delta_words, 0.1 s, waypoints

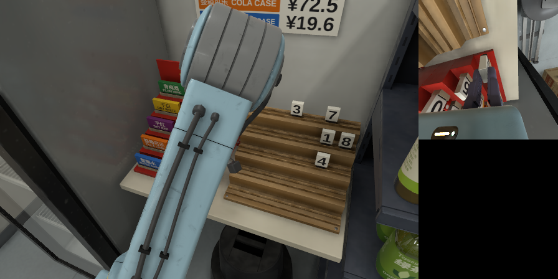R -63 587 488, 0 100 0, -46 0 -89, 11. Base. Camera 678, -7 69 72, 99 11 0

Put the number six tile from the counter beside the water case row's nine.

R left 21 down 2 away 14 ccw 3 close 4 B500499500
